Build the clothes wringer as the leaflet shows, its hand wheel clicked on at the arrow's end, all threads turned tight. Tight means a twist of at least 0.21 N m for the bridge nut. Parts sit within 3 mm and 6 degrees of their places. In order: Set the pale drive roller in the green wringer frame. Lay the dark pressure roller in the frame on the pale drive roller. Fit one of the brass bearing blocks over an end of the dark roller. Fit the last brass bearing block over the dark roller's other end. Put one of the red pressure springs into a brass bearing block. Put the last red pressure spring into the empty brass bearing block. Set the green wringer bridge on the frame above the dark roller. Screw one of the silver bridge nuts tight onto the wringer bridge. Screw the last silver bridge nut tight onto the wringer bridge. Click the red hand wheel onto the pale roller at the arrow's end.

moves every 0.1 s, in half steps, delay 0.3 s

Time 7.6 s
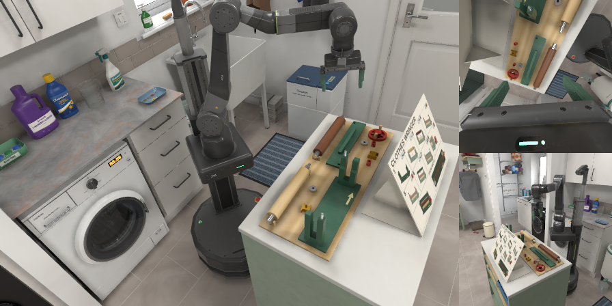C541 R583650488511599507403509522110e488578511

R530502442504536494500
R531502439506536493500
R529500440506536493500
R530500442506538493500
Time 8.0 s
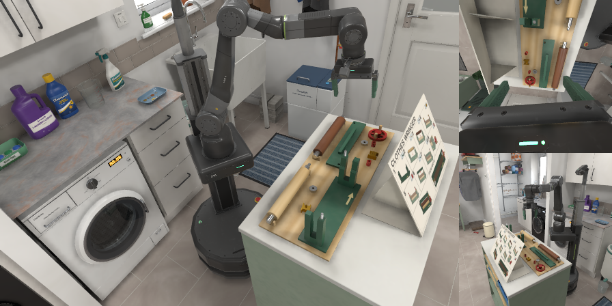C541 R589650476516598508412511546110e494581507

R530500442506538493500
R529502440506536493500
R529502440506536493500
R529500440504536494500
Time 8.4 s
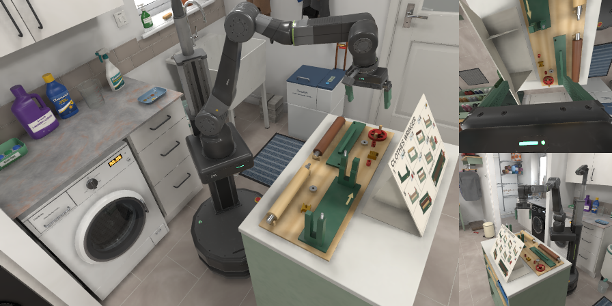C541 R597651461523597506432512572110e501584501

R530500442504536494500
R529500440506536493500
R529500440506536493500
R529502440506538493500
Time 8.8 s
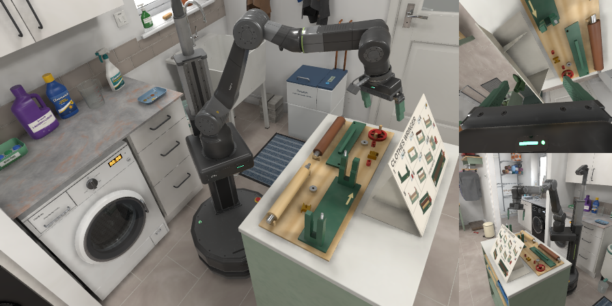C541 R604651449528596504452511587110e507589495

R530502442506536493500
R528500443504536494500
R525500446504534494500
R518500460505526496500
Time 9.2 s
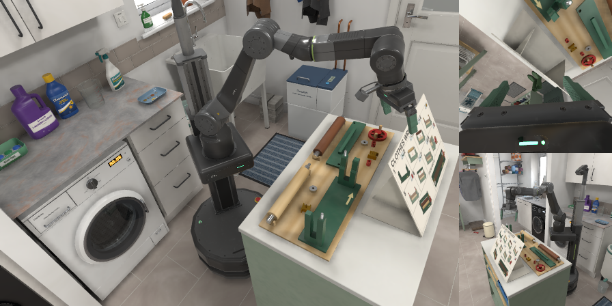C541 R612652434534594499482507598110e515595488

R511498474503516497500
R504496488
R499498498499502498500
hold
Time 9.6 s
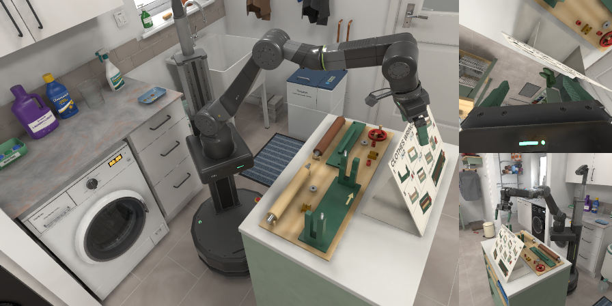C541 R617653423536593495505503600110e521602482

hold
hold
hold
R494496502
R494494502
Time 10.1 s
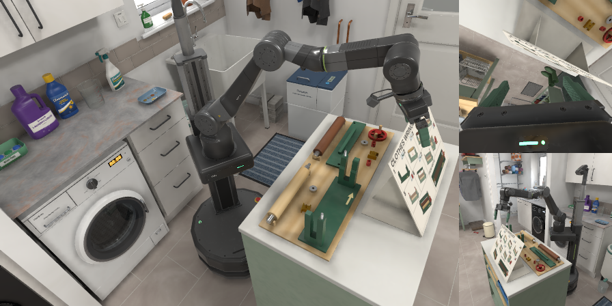C541 R618653422536593494507503600110e522603482

hold
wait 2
R477494507501494502460
R453492513504488505460
R424496516503482507460
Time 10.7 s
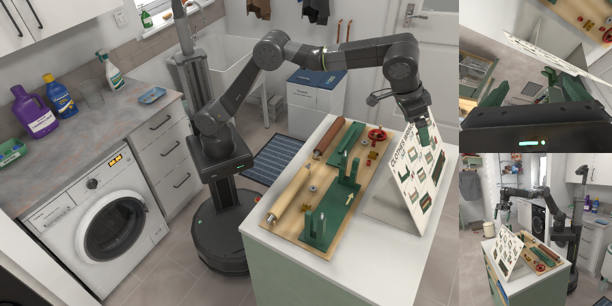C541 R618652423536593494507503600110e522602482

R402506519501476508500
R390512522499474509500
R386516523498476512473
R388520522498476512500
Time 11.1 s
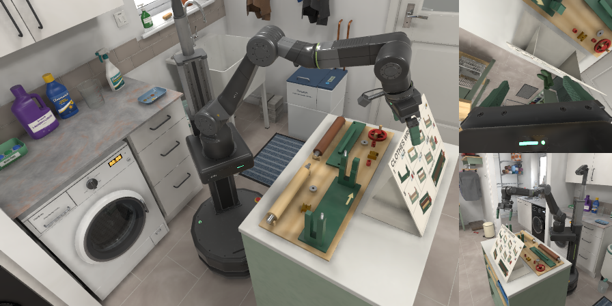C541 R611652424535594498500502600110e515597483

R390522522498476510500
R388522522498476510500
R388522522498476510500
R391528519498474510500
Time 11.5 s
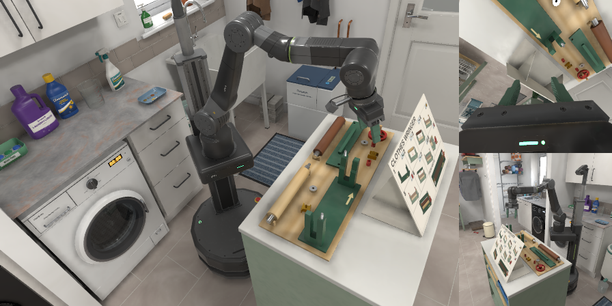C541 R587655429528596503481502598062e499586488

R393536518496474512500
R397546519496474512500
R404556518496472510500
R415570515494470511500
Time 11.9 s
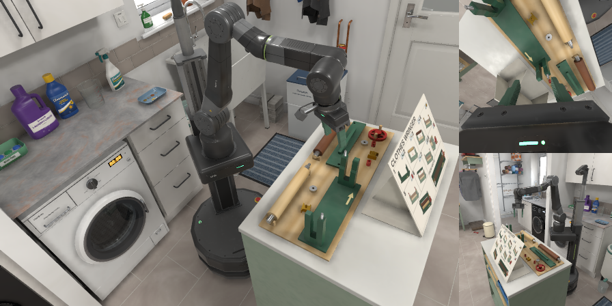C541 R561662434520598506460503592062e486580494

R425580513494470511500
R439590510494470511500
R453596506493470509500
R467600505494472507500
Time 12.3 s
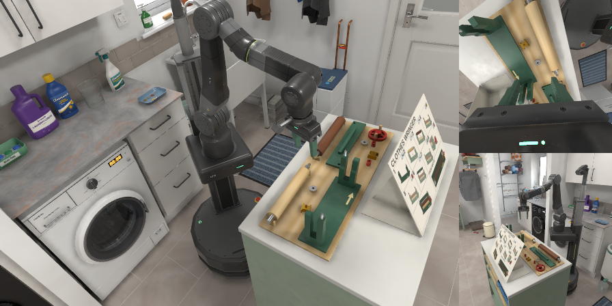C541 R540675438511599505441502581062e478577498

R477596503494476507500
R487574501494482507500
R494548502497490503500
R496524502498496501500
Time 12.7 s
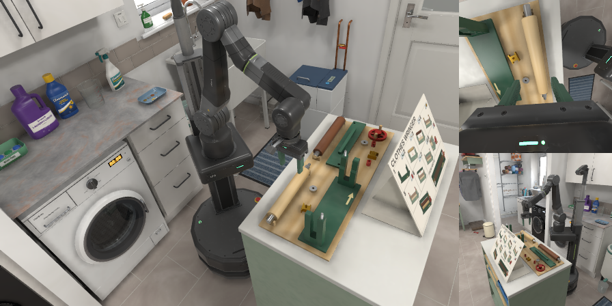C541 R529696439503600503424501566062e482579494

hold
hold
hold
R499518503
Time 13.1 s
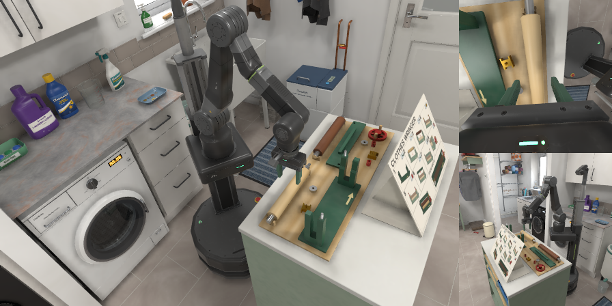C541 R528708439500600500419500558062e489582490

R499542503
R498566501
R498578501
R499566503
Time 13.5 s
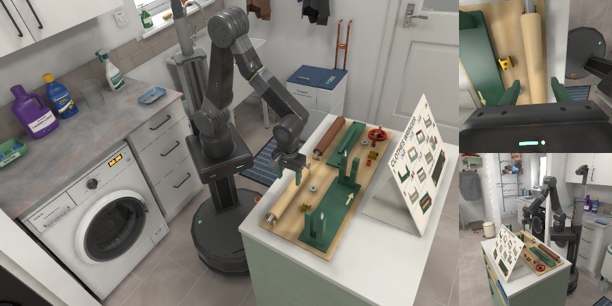C541 R527709439500600500419500558062e490582489

R499544503
R498520501
hold
hold
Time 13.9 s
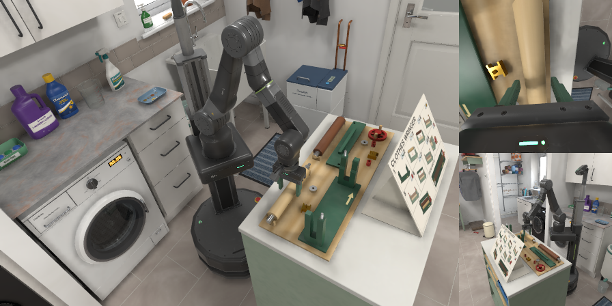C541 R528726440500600500419500558062e500588482

R498500501500498500460
R498500501500498500460
R498500501500500500460
R499500503500500500460
